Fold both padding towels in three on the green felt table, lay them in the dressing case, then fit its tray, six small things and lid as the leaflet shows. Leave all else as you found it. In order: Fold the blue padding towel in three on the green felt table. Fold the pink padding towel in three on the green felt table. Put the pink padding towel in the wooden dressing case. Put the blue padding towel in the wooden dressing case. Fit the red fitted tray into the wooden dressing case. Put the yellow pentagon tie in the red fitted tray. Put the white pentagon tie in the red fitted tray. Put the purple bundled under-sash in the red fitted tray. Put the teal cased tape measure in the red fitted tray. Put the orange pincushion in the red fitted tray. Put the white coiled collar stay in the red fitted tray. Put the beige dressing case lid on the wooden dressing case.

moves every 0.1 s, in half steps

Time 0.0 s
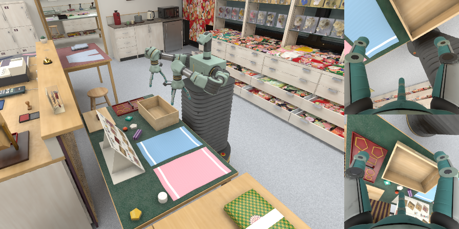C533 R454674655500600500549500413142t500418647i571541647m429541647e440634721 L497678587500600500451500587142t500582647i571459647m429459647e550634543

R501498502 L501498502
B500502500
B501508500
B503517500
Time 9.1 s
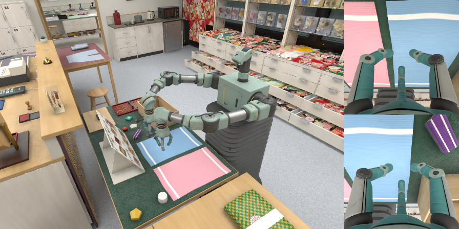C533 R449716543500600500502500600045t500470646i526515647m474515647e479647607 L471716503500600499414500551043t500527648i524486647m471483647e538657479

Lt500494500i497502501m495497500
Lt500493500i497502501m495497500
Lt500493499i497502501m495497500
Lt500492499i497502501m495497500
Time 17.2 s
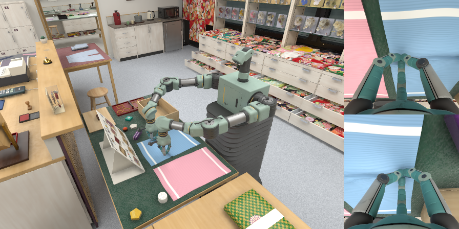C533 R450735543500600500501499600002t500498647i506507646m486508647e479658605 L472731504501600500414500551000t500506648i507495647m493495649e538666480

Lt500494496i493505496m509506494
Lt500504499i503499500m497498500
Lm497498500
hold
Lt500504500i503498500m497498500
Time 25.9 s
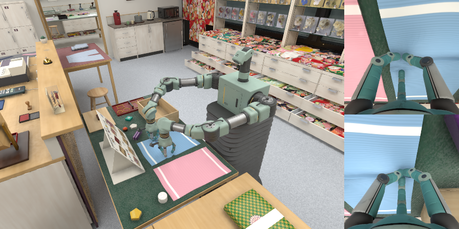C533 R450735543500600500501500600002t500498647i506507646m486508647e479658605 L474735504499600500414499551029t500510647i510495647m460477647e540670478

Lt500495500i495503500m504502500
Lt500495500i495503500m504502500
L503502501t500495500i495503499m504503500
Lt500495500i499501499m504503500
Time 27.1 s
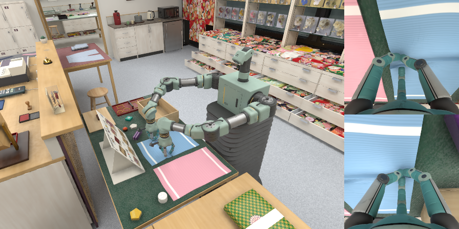C533 R450735543500600500501500600002t500498647i506507646m486508647e479658605 L474735504499600499414499551015t500503648i509494648m471484647e539670478

Lm505503500
Lm505503500
Lm505502500
Lm505502500
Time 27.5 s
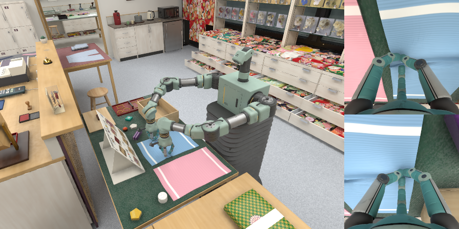C533 R450735543500600500501500600002t500498647i506507646m486508647e479658605 L473735504499600499414499551011t500503648i509494648m476486647e539670478

Lm505502500
Lm505503500
Lm505503500
Lm505503500
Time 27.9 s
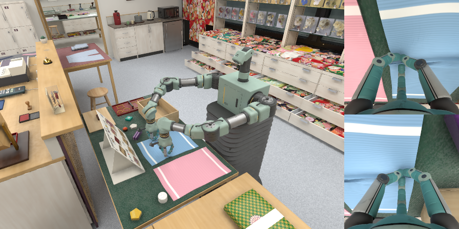C533 R450735543500600500501500600002t500498647i506507646m486508647e479658605 L473735504499600499414499551008t500503648i509494648m480488647e539670478

Lm505503500
Lm506503499
Lm506504499
Li498502499m506504499
Lm503502499
Lt500493496i492505495m508505496
Lt500489494i487508492m513508493
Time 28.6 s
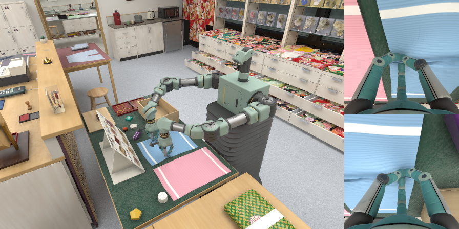C533 R450735543500600500501500600002t500498647i506507646m486508647e479658605 L474735504499600500414499551004t500502647i508494647m484491647e539670478

Lt500486492i484510490m516509491
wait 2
Lt500488493
R509490504 L510490502
R521470510500502500500 L521470507500502500500
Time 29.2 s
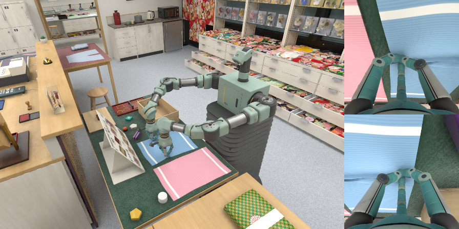C533 R450734543500600501501499600002t500498647i506507646m487508647e479658605 L474734505499600500414499551003t500501647i507493647m486491646e540670478

R538444519 L537444515
R558420527 L555422524
R579416537500502500500 L572418533500502500500
R594428545 L588430541
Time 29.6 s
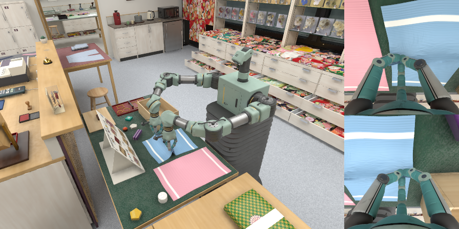C533 R459723548500600500502500600002t500498647i506507646m487508647e479650614 L482723508498600499415499552002t500501647i507493647m486491646e542663471

R602452552500504500500 L598452547501504497500
R607474554 L601472550
R610494554501504497500 L603494549501504497500e515518477
R610514554501504497500 L603514549e513538485
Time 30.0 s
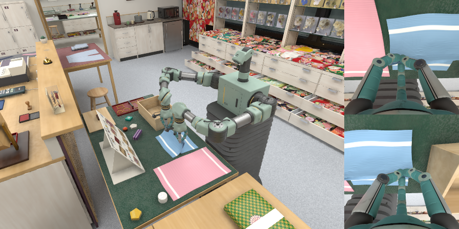C533 R478717557500600500504500600002t500498647i506507646m487508647e481647627 L499717518499600499416499554002t500501647i507493647m486491646e546661464

R605528553 L598530545502504499500e511546490
R598540547502504499500 L589538545
R583544541 L579546537501504497500
R570548532 L564548530
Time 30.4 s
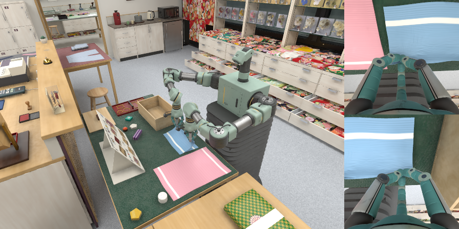C533 R495724566500600500507500600002t500498647i506507646m487508647e483652634 L516724526499600500417499556002t500501647i507493647m486491646e547669463

R553546525 L549546522
R540540518 L535540516
R526528512500502500500 L523528511
L513514504
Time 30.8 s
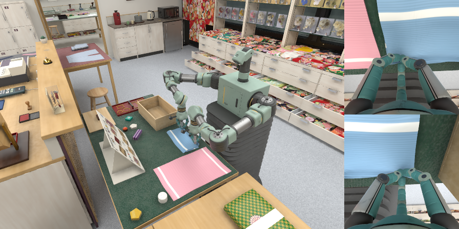C533 R503731570500600501507499600002t500498647i506507646m487508647e483657635 L523731529500600500417500556002t500501647i507493647m486491646e548676464

hold
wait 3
L502498499
R502500499
hold
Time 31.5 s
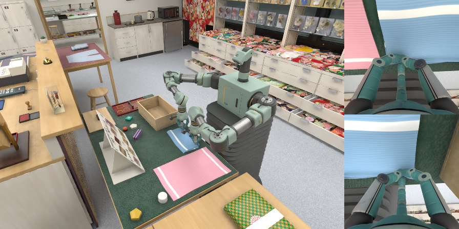C533 R503732570500600500508500600002t500498647i506507646m487508647e483658635 L523732529500600500417500556002t500501647i507493647m486491646e548676464

L502498499
hold
hold
Lt500504500i504500500m497499500
hold
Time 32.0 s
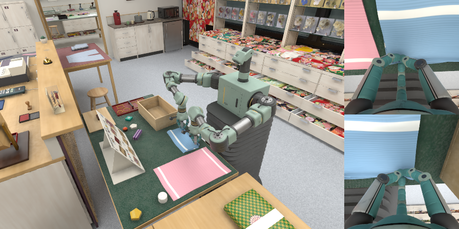C533 R503732570500600500508500600002t500498647i506507646m487508647e483658635 L523732529500600500417500556005t500503647i509493647m485491646e548676464

Li504500500
Lt500504500m497498500
Lm497498500
Lt500504500
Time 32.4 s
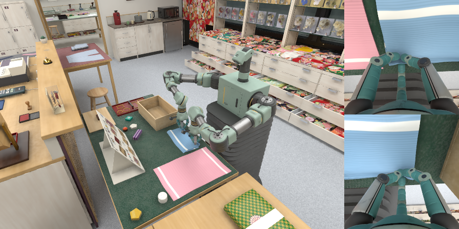C533 R503732570500600500508500600002t500498647i506507646m487508647e483658635 L523732529500600500417500556011t500507647i511493647m482490646e548676464

Lt500504500m497498500
Lm496498500
Lt500504500m496498500
Lt500503500m496498500
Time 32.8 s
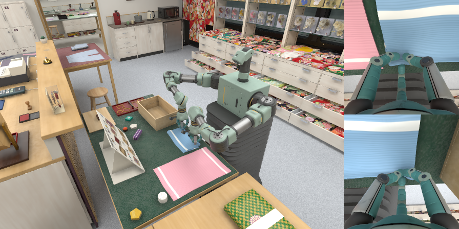C533 R503732570500600500508500600002t500498647i506507646m487508647e483658635 L523732529500600500417500556018t500512647i511493647m478487646e548676464

Lt500503500m496497500
Lm496497500
Lm495497500
Lm495497501
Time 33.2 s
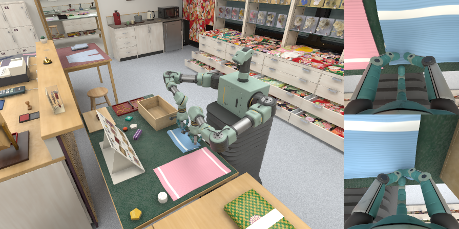C533 R503732570500600500508500600002t500498647i506507646m487508647e483658635 L523732529500600500417500556023t500514647i511493647m473484646e548676464

Lm495497501
Rt500497500i504499500m497501500 Lm495497500
Lm495498500
Rt500496500i504499500 Lm495498500
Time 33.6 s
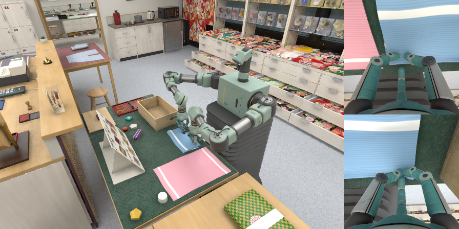C533 R503732570500600500508500600006t500496647i509507647m485509647e483658635 L523732529500600500417500556027t500514647i511493647m467481647e548676464

Rt500496500i503500500m497502500 Lm495497500
Rm497502500 Lm495497500
Rt500496499m497502499
Rt500496499m497502499
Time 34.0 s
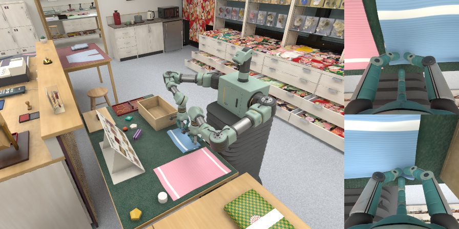C533 R503732570500600500508499600012t500492647i511507647m482510646e483658635 L523732529500600500417500556031t500514647i511493647m463478647e548676464

Rm497502499
Rt500496500m496502500
Rm495503501
Rm495503501
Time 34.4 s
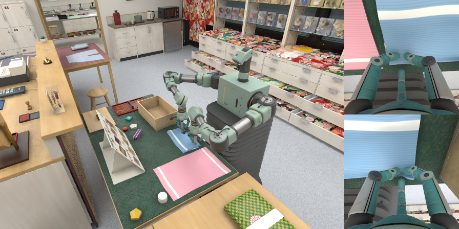C533 R503732570500600500508500600019t500487646i512507647m478513646e483658635 L523732529500600500417500556031t500514647i511493647m462478647e548676464

Rm495503501
Rm495503500
Rm495503500
R502494499m495503500 L502494499
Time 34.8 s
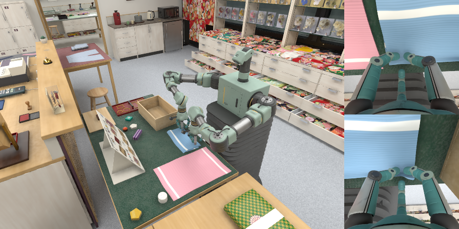C533 R503732570500600500508500600024t500487646i512507647m472516647e483658635 L523732529500600500417500556031t500514647i511493647m462478647e548676464

R504476498m495503500 L501476497
R500454491m495503500 L500454491
R495442462m495503500 L495442464
R487444430500498500500m494503500 L490444431
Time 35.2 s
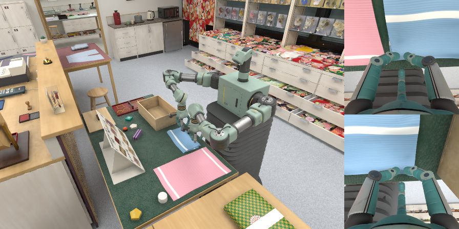C533 R502725567500600500508500600028t500487646i512507647m466520647e483654634 L522725526500600500418500557031t500514647i511493647m462478647e548671462

R480460403m494503500 L482460402
R478476388500498500500 L479478387500498500500e553480431
R477486382 L478488384
R477490382498498501500 L478490386
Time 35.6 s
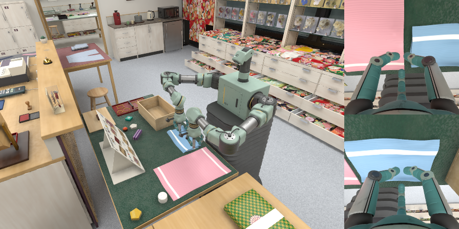C533 R498721547501600501507499600032t500487646i512507647m462522647e479651616 L518721506500600500417500556031t500514647i511493647m462478647e557666450

R476490385 L478490386501498502500
R476490385 L478490386
R475490383499498503500 L478490384
R475490383 L478490384498498501500
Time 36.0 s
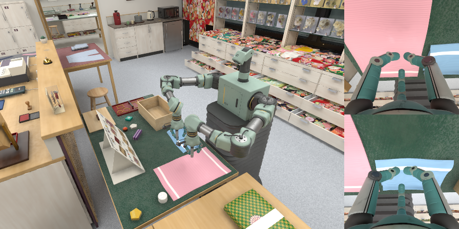C533 R493720525500600501505499600032t500487646i512507647m461522647e480650596 L514720485500600501417499555031t500514647i511493647m462478647e567663440

R475490383499498503500 L478490384
R476490385498498501500 L478490386498498501500
R476490385 L477490386
R475490387498498501500 L477490386498498501500
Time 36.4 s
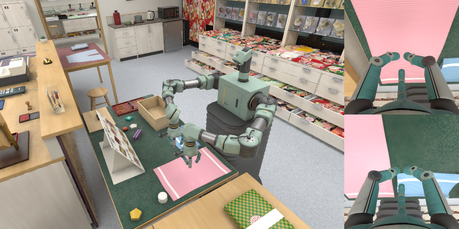C533 R489718506500600501504499600032t500487646i512507647m461522647e484649576 L510719466500600500416499554031t500514647i511493647m462478647e574659436

R476490389 L478488390
R477490395 L479490396498498501500
R481492418 L484492419
R487494442496498502500 L489492443
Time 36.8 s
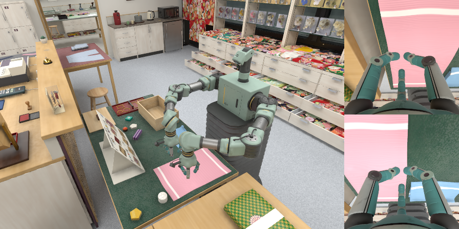C533 R484717485500600501504499600032t500487646i512507647m461522647e494650556 L506717445499600500415499553031t500514647i511493647m462478647e576656434

R493494472 L495494471
hold
R499496503
hold
